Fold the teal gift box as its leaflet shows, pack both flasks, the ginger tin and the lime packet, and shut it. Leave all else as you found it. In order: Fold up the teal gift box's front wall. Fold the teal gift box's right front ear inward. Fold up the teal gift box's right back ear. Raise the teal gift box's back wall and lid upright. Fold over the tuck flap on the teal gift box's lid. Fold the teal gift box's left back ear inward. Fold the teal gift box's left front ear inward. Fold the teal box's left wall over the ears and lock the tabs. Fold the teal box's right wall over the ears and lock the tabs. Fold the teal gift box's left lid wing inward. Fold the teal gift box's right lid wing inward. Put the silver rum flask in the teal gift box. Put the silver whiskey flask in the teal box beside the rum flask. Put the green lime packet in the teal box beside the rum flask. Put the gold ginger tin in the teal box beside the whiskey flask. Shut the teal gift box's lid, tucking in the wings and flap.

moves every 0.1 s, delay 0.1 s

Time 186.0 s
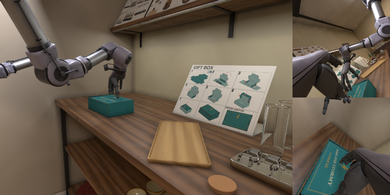C510 R463534496502600507454495589096t518490623i525599626m505607625r484607621l460602603e423504416 L402514512573562469444579526096t515512623i526398626m505393626r484394622l460397603e308508472

R510478457507505505500
R510483453507504506500i500502500
R510484454507504506500i500501500
R510484454507504506500 L501500500
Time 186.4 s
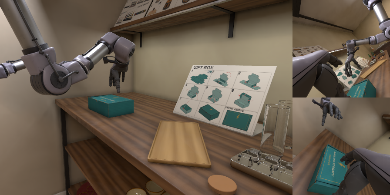C510 R467525479496598517462483591096t515488623i526606624m505607625r484607621l460602603e431510396 L402514512573561469444579526096t515512623i526398626m505393626r484394622l460397603e308508472

R508485458506504505500
R504491475504502503500
hold
hold
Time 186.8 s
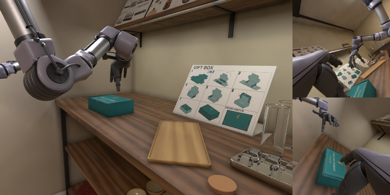C510 R470520465492597524466475591096t515488623i526603625m505607625r484607621l460602603e444507369 L403514512573561469444579526096t515512623i526398626m505393626r484394622l460397603e308508472

R500501500500500501500
hold
R500500500
hold
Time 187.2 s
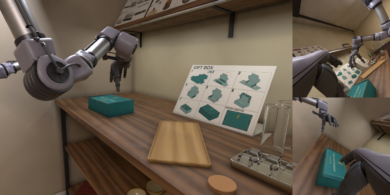C510 R469520465491597524467474591096t515488623i526603625m505607625r484607621l460602603e444507368 L403514512573561469444579526096t515512623i526398626m505393626r484394622l460397603e308508472

hold
hold
hold
hold
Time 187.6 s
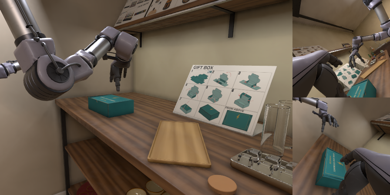C510 R469520465491597524467474591096t515488623i526603625m505607625r484607621l460602603e444507368 L403514512573561469444579526096t515512623i526398626m505393626r484394622l460397603e308508472

hold
hold
hold
hold
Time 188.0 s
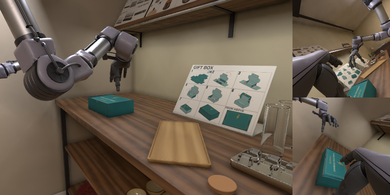C510 R469520465491597524467474591096t515488623i526603625m505607625r484607621l460602603e444507368 L403514512573561469444579526096t515512623i526398626m505393626r484394622l460397603e308508472

done
